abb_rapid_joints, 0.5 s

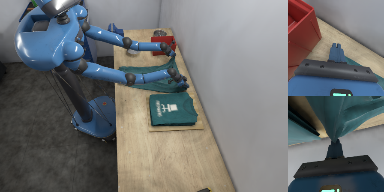R joints 0 55 46 -7 -57 10, 874 -234 954, 70 -10 -71, 14 99 0, 2. L joints -9 62 29 -28 -54 -140, 875 176 943, 66 28 -70, 38 -92 -1, 2. Torso joints 600. Base. Camera 359 -1017 1991, 11 57 -81, 99 -15 3
T_ROB_R: MoveAbsJ [-0.3,55.1,46.0,-7.0,-56.6,10.0], vmax, fine, tool0;
T_ROB_R: g_MoveTo 2.2;
T_ROB_L: MoveAbsJ [-9.0,62.5,28.8,-28.0,-53.9,-139.7], vmax, fine, tool0;
T_ROB_L: g_MoveTo 2.4;
Set_torso [600.4];
Set_base [0.0,0.0,0.0];

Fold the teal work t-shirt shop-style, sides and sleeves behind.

T_ROB_R: MoveAbsJ [0.2,55.0,48.1,-7.2,-58.6,10.1], vmax, fine, tool0;
T_ROB_R: g_MoveTo 3.0;
T_ROB_L: MoveAbsJ [-9.0,62.5,28.8,-28.1,-54.0,-139.6], vmax, fine, tool0;
T_ROB_L: g_MoveTo 0.0;
Set_base [-0.1,0.0,0.0];
